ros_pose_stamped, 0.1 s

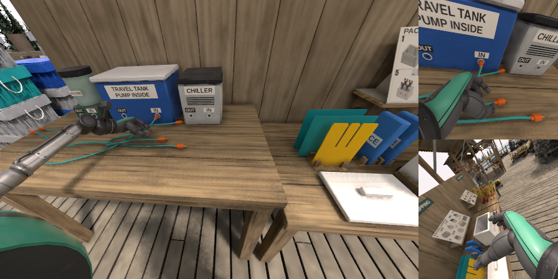R 330 -397 529, 92 -1 -39, -5 -100 -7, 96, tips 15 -12 123, 21 106 124, 4 106 125, -13 107 122, -28 104 102. L 552 498 63, 32 -65 -69, -89 -45 1, 15, tips 15 -26 124, 15 -68 125, 6 -44 74, -10 -41 66, -22 -40 59. Base. Head 20 30. Camera 157 32 424, 72 30 -62, 34 -94 -6
right_pose: {position: {x: 0.3298, y: -0.3966, z: 0.5286}, orientation: {x: -0.833, y: 0.039, z: -0.551, w: 0.018}}
right_gripper: {position: 0.0960}
right_thumb: {thumb_x: 0.0149, thumb_y: -0.0120, thumb_z: 0.1231}
right_index: {index_x: 0.0211, index_y: 0.1056, index_z: 0.1242}
right_middle: {middle_x: 0.0039, middle_y: 0.1063, middle_z: 0.1253}
right_ring: {ring_x: -0.0125, ring_y: 0.1067, ring_z: 0.1216}
right_little: {little_x: -0.0281, little_y: 0.1044, little_z: 0.1022}
left_pose: {position: {x: 0.5520, y: 0.4981, z: 0.0632}, orientation: {x: 0.783, y: -0.481, z: 0.334, w: 0.210}}
left_gripper: {position: 0.0154}
left_thumb: {thumb_x: 0.0147, thumb_y: -0.0256, thumb_z: 0.1240}
left_index: {index_x: 0.0152, index_y: -0.0684, index_z: 0.1254}
left_middle: {middle_x: 0.0062, middle_y: -0.0436, middle_z: 0.0743}
left_ring: {ring_x: -0.0097, ring_y: -0.0407, ring_z: 0.0655}
left_little: {little_x: -0.0216, little_y: -0.0396, little_z: 0.0590}
base: {forward: 0.0000, left: 0.0000, turn_left: 0.000}
head: {pan: 0.351, tilt: 0.519}

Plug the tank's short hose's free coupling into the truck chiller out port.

right_pose: {position: {x: 0.3296, y: -0.3968, z: 0.5286}, orientation: {x: -0.833, y: 0.039, z: -0.551, w: 0.018}}
left_pose: {position: {x: 0.5522, y: 0.4977, z: 0.0589}, orientation: {x: 0.784, y: -0.481, z: 0.333, w: 0.209}}
left_gripper: {position: 0.0152}
left_thumb: {thumb_x: 0.0147, thumb_y: -0.0257, thumb_z: 0.1240}
left_index: {index_x: 0.0150, index_y: -0.0686, index_z: 0.1255}
left_middle: {middle_x: 0.0057, middle_y: -0.0439, middle_z: 0.0737}
left_ring: {ring_x: -0.0097, ring_y: -0.0407, ring_z: 0.0656}
left_little: {little_x: -0.0215, little_y: -0.0396, little_z: 0.0587}
